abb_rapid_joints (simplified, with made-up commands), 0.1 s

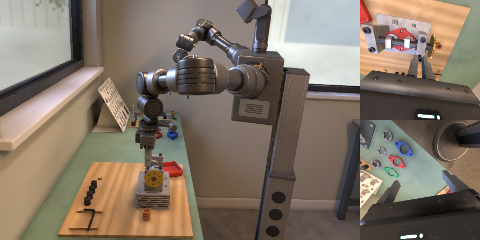R joints 120 32 -113 124 -71 17 -67, 446 -218 1146, 0 0 -100, -92 39 0, 110. L joints 117 69 -128 121 -75 2 151, 395 457 1047, 0 0 -100, -20 98 0, 12. Torso joints 850. Base. Camera 88 1431 1533, 19 -93 -30, -97 -22 6
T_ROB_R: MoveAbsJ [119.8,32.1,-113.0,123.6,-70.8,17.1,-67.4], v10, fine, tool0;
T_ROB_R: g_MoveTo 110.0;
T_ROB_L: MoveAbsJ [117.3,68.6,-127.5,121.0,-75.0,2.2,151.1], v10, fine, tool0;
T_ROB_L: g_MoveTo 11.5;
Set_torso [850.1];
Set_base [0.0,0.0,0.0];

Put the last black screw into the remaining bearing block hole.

T_ROB_L: MoveAbsJ [116.5,68.7,-127.7,121.0,-74.4,1.5,151.1], v40, fine, tool0;
T_ROB_L: g_MoveTo 0.0;
